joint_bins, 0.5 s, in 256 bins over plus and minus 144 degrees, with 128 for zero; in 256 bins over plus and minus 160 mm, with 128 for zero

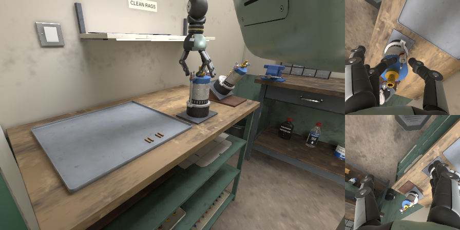R joints 141 36 -124 121 -69 34 79, 449 -184 362, 0 0 -100, 0 100 0, 126, tips 0 -75 145, 23 74 147, 0 74 147, -23 74 147. L joints 110 20 -118 88 -69 20 48, 578 120 218, 0 0 -100, 34 94 0, 25, tips 0 23 145, 23 -84 142, 0 -20 147, -23 -84 143. Torso joints 833. Base. Camera -153 219 343, 92 -2 -40, -2 -100 2

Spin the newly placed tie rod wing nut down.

128 128 128 128 128 128 128 255 128 128 128 128 128 128 128 128 128 128 128 128 128 128 128 128 128 128 128 77 128 128 128 128 121 122 128 127 128 128 119 121 128 128 128 128
